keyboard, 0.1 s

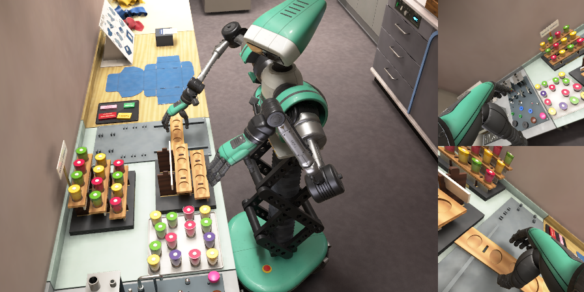R -221 1217 1633, 2 100 -7, -98 1 -19, 73, tips 15 3 124, 21 91 126, 4 91 125, -13 91 122, -27 91 109. L 15 832 902, 0 100 0, 97 0 23, 96, tips 15 12 123, 21 -106 124, 4 -106 125, -13 -107 122, -28 -104 102. Base. Camera 1297, -1 63 78, 100 2 0

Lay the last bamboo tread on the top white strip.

R> f7 w3 x1
